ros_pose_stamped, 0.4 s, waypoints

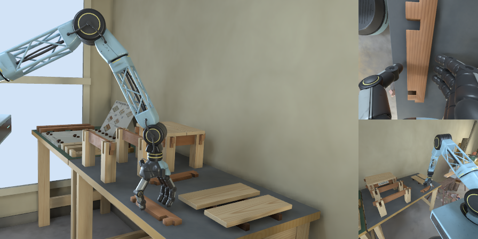R 737 -111 38, 2 1 -100, 94 33 3, 78, tips 0 -51 176, 30 50 178, 0 50 178, -30 49 178. Base. Camera 430 -1370 565, 30 94 -15, 96 -29 5
pose: {position: {x: 0.7372, y: -0.1114, z: 0.0380}, orientation: {x: 0.577, y: 0.817, z: 0.010, w: 0.008}}
gripper: {position: 0.0778}
thumb: {thumb_x: 0.0000, thumb_y: -0.0511, thumb_z: 0.1762}
index: {index_x: 0.0303, index_y: 0.0497, index_z: 0.1783}
middle: {middle_x: 0.0000, middle_y: 0.0499, middle_z: 0.1785}
ring: {ring_x: -0.0303, ring_y: 0.0494, ring_z: 0.1783}
base: {forward: 0.0000, left: 0.0000, turn_left: 0.000}

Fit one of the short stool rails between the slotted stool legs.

pose: {position: {x: 0.7370, y: -0.1112, z: 0.0230}, orientation: {x: 0.577, y: 0.817, z: 0.011, w: 0.012}}
gripper: {position: 0.0789}
index: {index_x: 0.0303, index_y: 0.0501, index_z: 0.1783}
middle: {middle_x: 0.0000, middle_y: 0.0501, middle_z: 0.1784}
ring: {ring_x: -0.0303, ring_y: 0.0492, ring_z: 0.1783}
